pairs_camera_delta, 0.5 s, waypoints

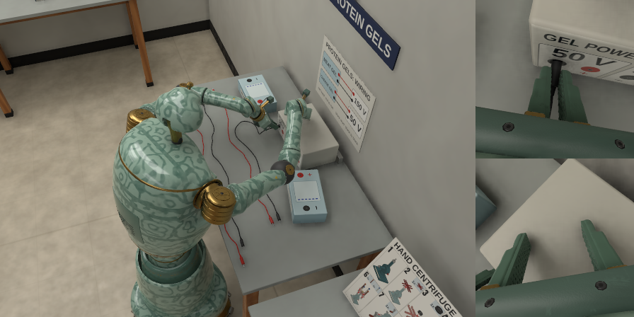R 276 -197 1959, 20 0 98, 96 21 -20, 59. L 171 -151 2020, 62 33 71, 31 73 -61, 10. Base. Camera 1495, -1 -65 -76

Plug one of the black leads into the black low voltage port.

R: position x=+0 y=+6 z=+10 rotation rx=-0.9 ry=-0.3 rz=+0.3 grip=+1 | L: position x=+2 y=+0 z=+3 rotation rx=+0.2 ry=+0.7 rz=-0.8 grip=-9 | base forward=+0 left=+0 turn_left=+0.0
